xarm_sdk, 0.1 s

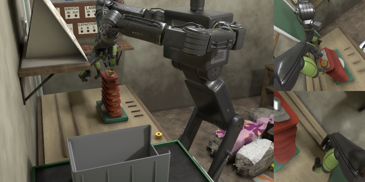R 475 -217 118, 0 -1 -100, 100 0 0, 23, tips 17 20 106, 17 73 107, 6 44 74, -10 40 66, -22 39 59. L 475 -44 241, 0 1 -100, 26 96 1, 35, tips 15 -22 125, 24 -72 125, 6 -72 125, -10 -40 66, -21 -39 60. Base. Camera 1092 956 630, -55 -73 -40, -80 61 -1
right.set_servo_cartesian([475.2, -217.5, 118.2, 179.9, 0.5, 90.1])
right.set_gripper_position(201)
right.move_thumb(16.6, 20.4, 106.0)
right.move_index(16.6, 72.6, 107.3)
right.move_middle(6.3, 43.5, 74.1)
right.move_ring(-10.2, 40.0, 66.0)
right.move_little(-21.5, 39.4, 59.5)
left.set_servo_cartesian([474.7, -43.8, 240.5, 179.6, -0.3, 164.6])
left.set_gripper_position(308)
left.move_thumb(14.9, -22.1, 124.8)
left.move_index(23.7, -71.9, 125.4)
left.move_middle(6.2, -71.8, 125.3)
left.move_ring(-9.8, -40.4, 66.0)
left.move_little(-21.0, -39.4, 59.6)
base.move(0.0, 0.0, 0.0)

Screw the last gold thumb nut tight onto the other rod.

right.set_servo_cartesian([473.3, -209.9, 129.1, 179.9, 0.4, 90.6])
right.set_gripper_position(206)
right.move_thumb(16.3, 20.3, 106.0)
right.move_index(16.8, 72.9, 107.1)
right.move_middle(6.3, 43.5, 73.5)
right.move_ring(-10.3, 39.9, 65.9)
right.move_little(-20.9, 38.7, 58.9)
left.set_servo_cartesian([474.0, -36.5, 244.6, 180.1, -0.2, 177.1])
left.set_gripper_position(307)
left.move_thumb(15.1, -22.1, 124.8)
left.move_index(23.7, -71.4, 125.1)
left.move_middle(6.0, -72.3, 125.0)
left.move_ring(-9.9, -40.8, 65.4)
left.move_little(-21.6, -39.5, 59.0)
base.move(-0.1, 0.0, 0.0)
